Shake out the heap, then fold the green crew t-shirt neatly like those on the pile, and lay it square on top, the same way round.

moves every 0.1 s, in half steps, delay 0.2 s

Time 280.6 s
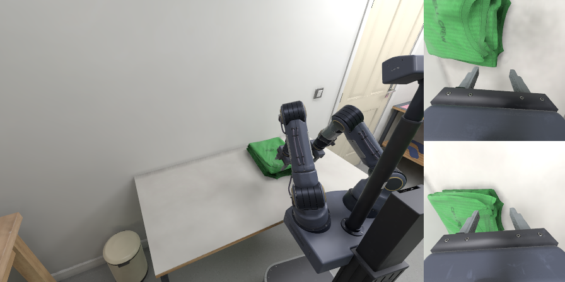C533 R649714528490593535527537411070e639605453 L599714513490593535527537411070e579598450

R524430508508500503500 L488432497508500503500
R524432510508502503500 L486430500508500503500
R523434512508500503500 L485432502508500503500
R519444512506500501500 L487444502506500501500
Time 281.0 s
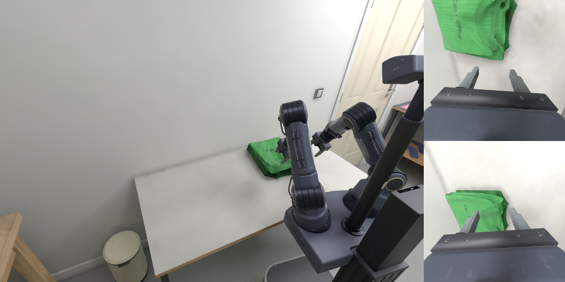C533 R654700529488591540526542413070e645599445 L596700512488591541526542413070e575593438

R515458507506500501500 L493460500505500503500
R508480503 L496480500
R504494500 L500492500
hold
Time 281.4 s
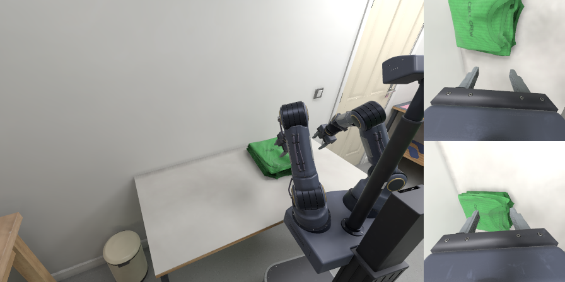C533 R658688532486588545525547415070e649596440 L594688512487588545525547415070e572590430

hold
R492512497498500499500e484510507 L503512502498500499500
R484526499497500498500e477516514 L506526509497500498500
R475542503494500499500e472520525 L509544515495500497500
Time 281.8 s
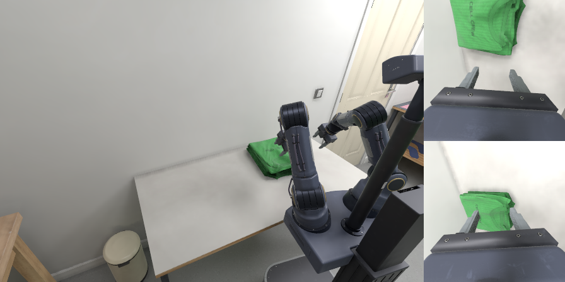C533 R658688532486588545525547415070e649596440 L593688513486588545525547415070e572590429

R468554506494500499500 L512554519494500499500
R466560505494500499500 L512560519494500499500
R468560502494500499500 L511560516494500499500
R468562502494500499500 L511562516494500499500
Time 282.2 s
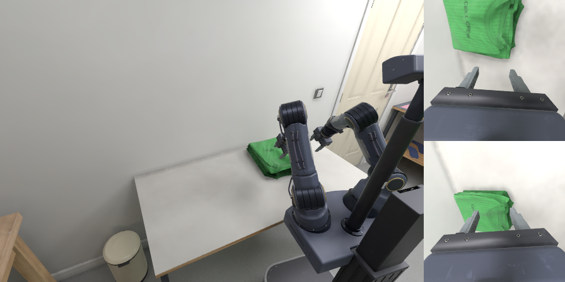C533 R653696533488590542526543414070e643600445 L595696516488590542526543414070e574593438

R470562503494500499500 L512564515492500497500
R471564501492500497500e469540535 L510564514492500497500
R474564500492500497500e467544534 L509564512494500499500
R474564500494500499500e470544533 L509562512494500499500
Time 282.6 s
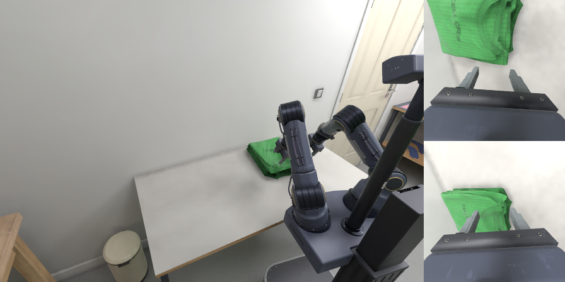C533 R646709534489592537527539412070e638606452 L597709520489592537526538412070e577599450

R474562500494500499500e474542534 L510564511494500499500
R479566499494500499500e478544536 L509568508495500497500
R488564500494500499500e484540537 L507564504495500497500
R494554499e492532532 L504554500
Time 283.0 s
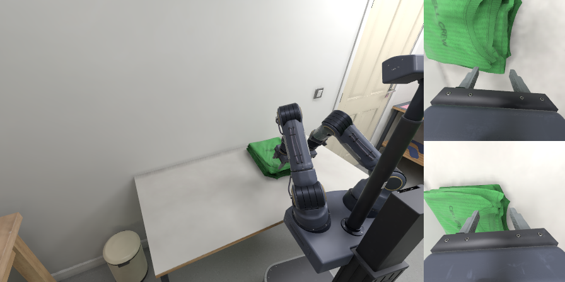C533 R640723534491594532527533410070e631615459 L599723523490594532527533410070e580607461

R498538499e498520527 L501538498
R502528497e500514519 L502526497
R501518498e500512514 L502518497
R501512498e497510508 L501514498
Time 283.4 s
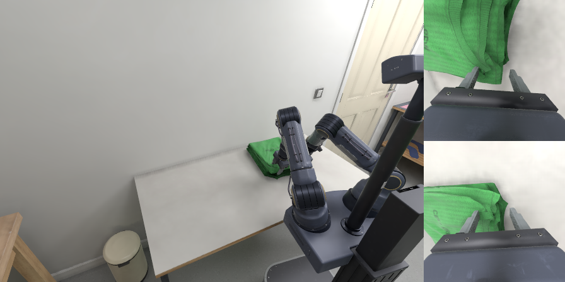C533 R638735534492595529527531409070e629622465 L599735523491595529527531409070e583613469

R501508498 L501508498
L501504498
R501502498
hold
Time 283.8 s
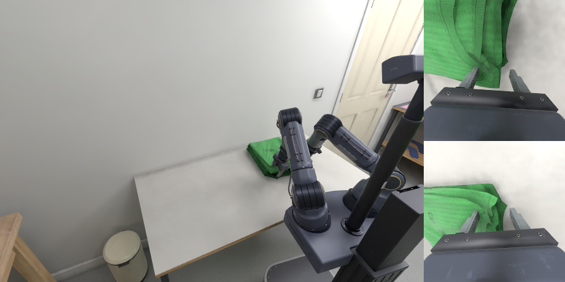C533 R639738534492595530527531409070e629623467 L600738523491595530527531409070e585615470

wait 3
R501500498 L501500498
R502502497 L501502498
R503502495 L500502496
R505502492 L501502491
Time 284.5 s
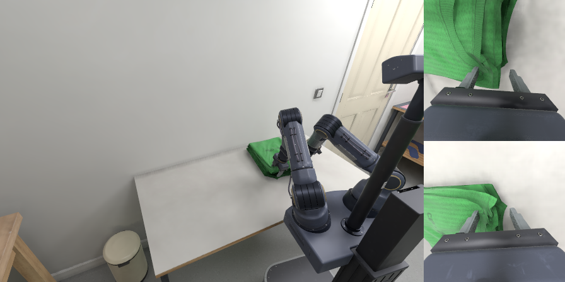C533 R639739534492595530527531409070e629624467 L600738523491595530527531409070e586615471

R506500490 L503500488
R507500488 L504500486
R507500488 L506500487
R507500488 L503500488
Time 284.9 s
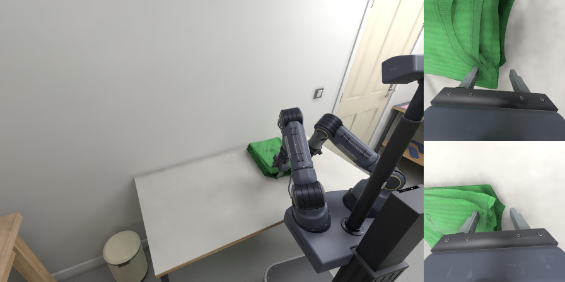C533 R639739533492595530527531409070e629623467 L600739522491595530527531409070e587615470

R505500492
hold
hold
hold
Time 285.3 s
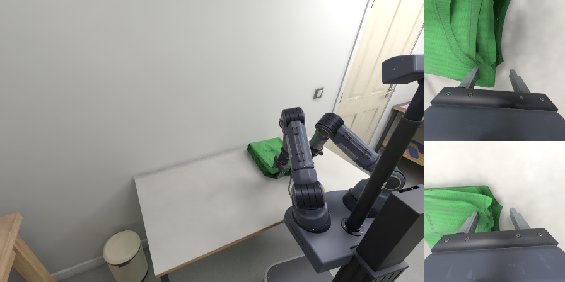C533 R640739532492595530527531409070e630622467 L600739520491595530527531409070e588614470

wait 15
R502502497 L501502494
R505502496 L503502492
R507502493 L505502489
R509502489 L503502488
R509504489 L504502486
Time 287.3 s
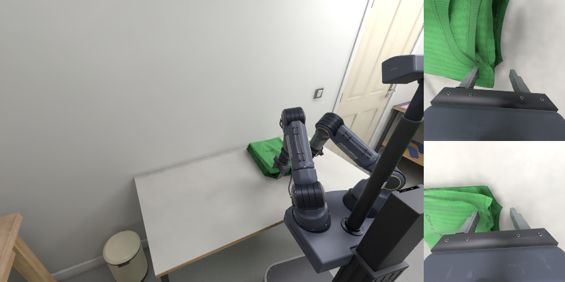C533 R641739531491595530527531409070e630622468 L600739520491595530527531409070e589614470

R509504489 L501502487
R509504489 L503500488
R510504487 L503500488
hold
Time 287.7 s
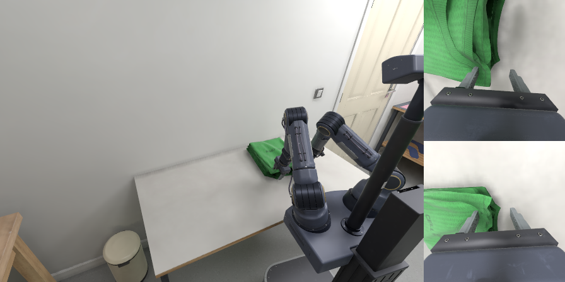C533 R642739530491595530527532409070e631621468 L601740517491595530527531409070e591613469

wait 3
R503502495
hold
R503496495 L501494498
R502484497 L501482498
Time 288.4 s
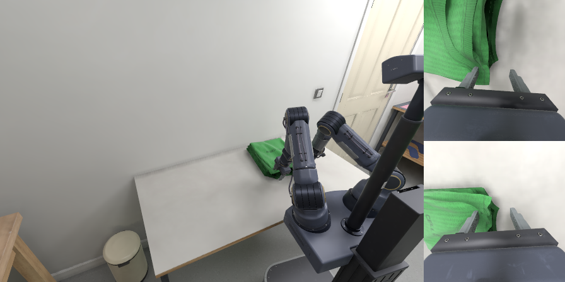C533 R642739529491595530527532409070e632620468 L601740516491595530527531409070e592613469

R504466498e499486478 L501464498
R503446499500500500500e501478468 L500446500
R506436499503500502500e507470462 L499434497503500502500
R514434497506500501500 L496434491506500501500
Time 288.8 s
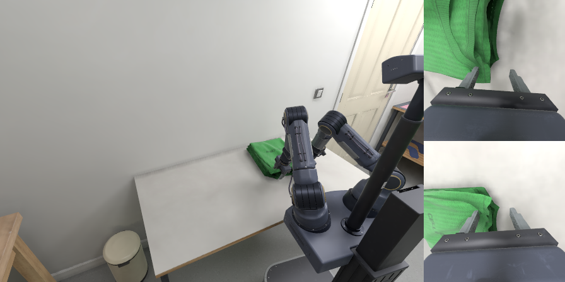C533 R643736529491595530527531409070e632618466 L601736516491595530527531409070e589611467

R523436493506500501500 L498436485508500503500
R527438491508500503500 L496440481508500503500
R531440489508500503500 L494440480508500503500
R531442489508500503500 L494440480508500503500
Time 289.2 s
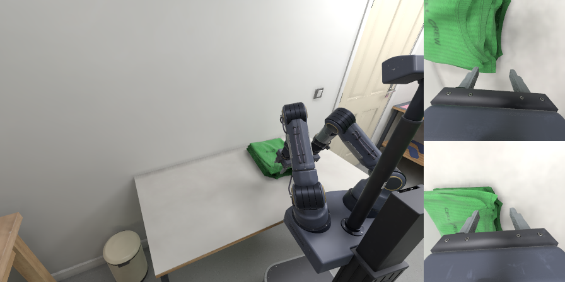C533 R645723528490594533527534410070e635610458 L600723515490594533527534410070e584603458

R530440490508500503500e527466460 L495438478508500503500
R528438489508500503500 L495438478508500503500
R528438489508500503500 L492438479508500503500
R526440488508500503500 L494440480508500503500
